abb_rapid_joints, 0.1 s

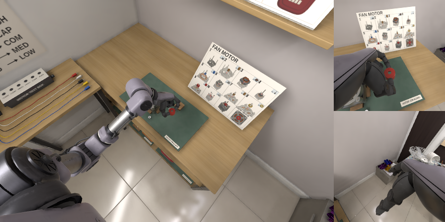R joints -3 7 135 -21 -100 67, 403 -362 246, 31 14 -94, 39 -92 0, 96, tips 15 -12 123, 26 105 124, 5 106 125, -16 106 122, -40 102 103. L joints 0 20 120 39 -81 27, 462 249 175, -8 -49 -87, -99 -2 11, 15, tips 15 -25 108, 23 -65 110, 5 -45 63, -12 -43 56, -28 -39 51. Torso joints 480. Base. Head 43 63. Camera 206 43 833, 33 31 -89, 68 -73 0
T_ROB_R: MoveAbsJ [-3.0,7.1,134.7,-21.1,-100.2,66.7], vmax, fine, tool0;
T_ROB_R: g_MoveTo 96.0;
T_ROB_R: Set_thumb [15.0,-12.0,123.1];
T_ROB_R: Set_index [25.9,105.4,124.4];
T_ROB_R: Set_middle [5.0,106.2,125.3];
T_ROB_R: Set_ring [-16.1,106.2,121.7];
T_ROB_R: Set_little [-39.7,102.0,103.2];
T_ROB_L: MoveAbsJ [0.2,20.5,120.3,39.1,-80.6,26.8], vmax, fine, tool0;
T_ROB_L: g_MoveTo 14.7;
T_ROB_L: Set_thumb [15.0,-25.3,108.3];
T_ROB_L: Set_index [22.5,-65.1,109.9];
T_ROB_L: Set_middle [5.0,-45.0,62.9];
T_ROB_L: Set_ring [-11.7,-42.6,56.0];
T_ROB_L: Set_little [-27.6,-39.5,51.1];
Set_torso [480.4];
Set_base [0.0,0.0,0.0];
Set_head [43.2,63.1];

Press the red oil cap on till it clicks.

T_ROB_R: MoveAbsJ [-3.0,7.0,134.6,-21.3,-100.2,66.6], vmax, fine, tool0;
T_ROB_L: MoveAbsJ [-2.4,31.0,118.5,43.4,-72.2,34.2], vmax, fine, tool0;
T_ROB_L: g_MoveTo 0.0;
T_ROB_L: Set_thumb [15.8,-29.6,107.0];
T_ROB_L: Set_index [22.6,-60.6,108.3];
T_ROB_L: Set_ring [-11.5,-41.8,56.6];
T_ROB_L: Set_little [-27.4,-39.5,51.0];
